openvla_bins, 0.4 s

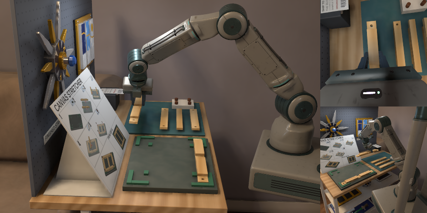R -87 -18 1502, -3 63 77, 100 7 -1, 29. Camera 1386, 2 -94 -33

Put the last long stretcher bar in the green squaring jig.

137 154 55 128 127 133 45
